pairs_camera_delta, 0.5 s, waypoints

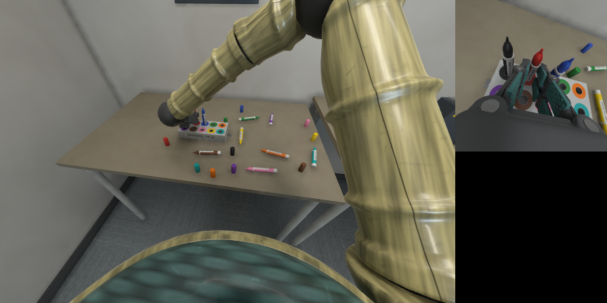R -167 -167 753, 12 -16 98, 99 11 -11, 17. Base. Camera 517, 0 -69 -72

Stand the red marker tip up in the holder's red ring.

position x=+0 y=+1 z=+0 rotation rx=+0.2 ry=-0.3 rz=-0.4 grip=+13 | base forward=+0 left=+0 turn_left=+0.0
